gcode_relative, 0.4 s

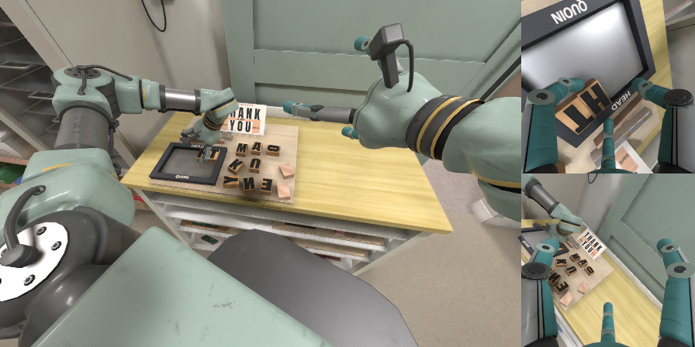R 414 81 379, 60 74 -29, 78 -63 0, 142, tips 0 -82 147, 71 41 147, -71 41 147. L 426 494 61, -14 51 -85, -37 77 52, 81, tips 0 46 147, 40 -24 147, -45 -25 146. Base. Camera 92 40 543, 55 32 -77, 50 -87 0

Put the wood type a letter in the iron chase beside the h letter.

T2 G91 G1 X34.9 Y-40.8 Z30.1 A-0.9 B1.3 C-1.6 S77.7
T2 M100 (middle) 6.0 2.3 0.1
